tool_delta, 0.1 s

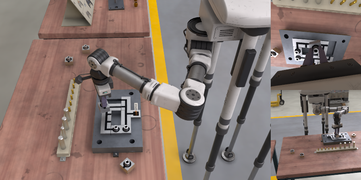R -140 920 874, 0 100 -1, -33 1 94, 19. Base. Camera 1895, -1 70 72, 100 1 0

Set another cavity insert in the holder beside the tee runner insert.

R476553504499500526481
